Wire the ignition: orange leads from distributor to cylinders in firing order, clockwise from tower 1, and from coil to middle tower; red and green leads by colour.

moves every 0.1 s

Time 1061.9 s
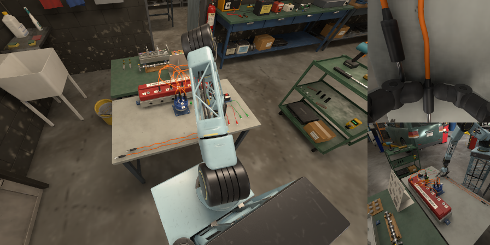C555 R553744407504599511483490598010t500482657i530624657m500515660r470621661e508569387

R500500501t500517489i500493506m500472480r500494505
R500491501t500516490i500492506m500474481r500493505
R500478501t500518490i500492506m500472481r500495504e503479489
R500467502500503503500i500492506r500496503e501472484
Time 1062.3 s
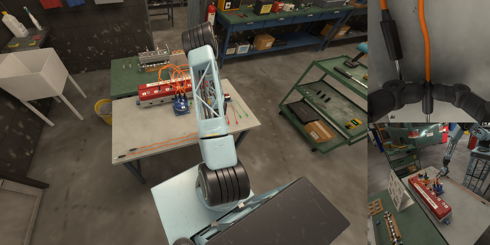C555 R553741407504599512483489598007t500483656i530614665m500513659r470612668e508565385

R499462503499507507500i500492505r500495504e499472482
R498460505498511511500i500492505r500497502e503472482
R496455510498516516500i500492505
R494451515499521520500i500492504r500499500
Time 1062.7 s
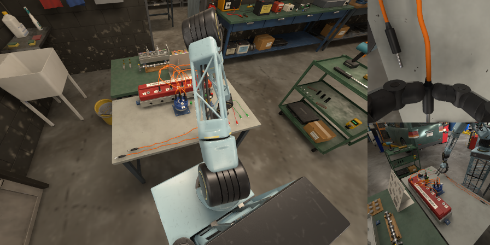C555 R552725409492599511499489599007t500484656i530605672m500514659r470608670e510554378

R492449521501524523500
R490450526503524524500i500496502r500497501
R489451531505524524500i500495502r500495503
R487453535507524523500r500493504
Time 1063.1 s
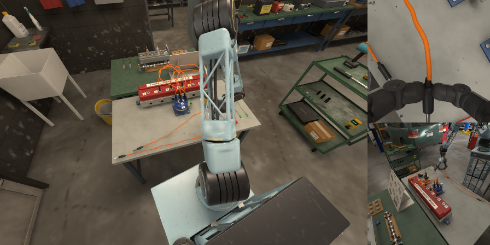C555 R548705419467592520534491594007t500484656i530598675m500514659r470604672e518543371

R484454540509524522500
R482455543512524521500
R480457547514524521500
R480460550515524519500
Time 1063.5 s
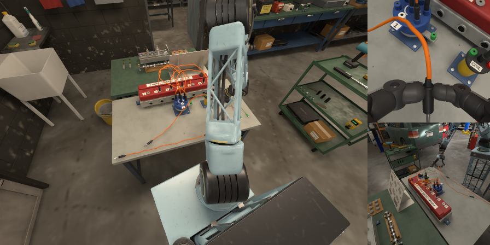C555 R540687436454576545564494576007t500484656i530595676m500514659r470599675e525536364

R480464551516523517500
R479468550517522515500e503496495
R479472549517521513500
R481476548516521511500
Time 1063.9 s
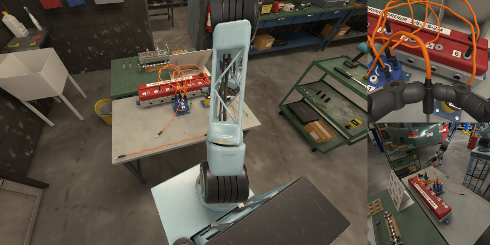C555 R532673457458555572585496553007t500484656i530595676m500514659r470599675e526534362

R480480547516520509500
R480484547517519507500
R480487547517519506500e468520519
R481492546516519505500e464526522
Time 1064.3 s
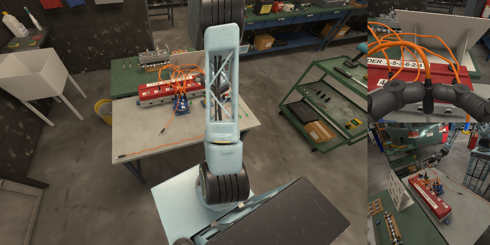C555 R525665476474534590596497529007t500484656i530595676m500514659r470599675e517539366

R480497546517519504500e461532524
R481501545517519503500e461538526
R481512544516518502500e472544530
R482526543514516501500e496551537
